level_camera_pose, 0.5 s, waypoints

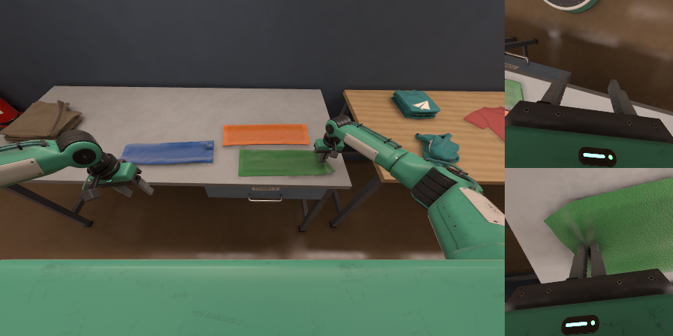R 331 708 554, 0 100 -1, -100 0 -1, 7. L -363 537 289, 18 98 -1, -98 18 0, 65. Base. Head 0 54. Camera 1537, 0 81 58, 100 0 0
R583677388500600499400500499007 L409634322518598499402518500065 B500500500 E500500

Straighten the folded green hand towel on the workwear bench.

R583679388501600500400501499004
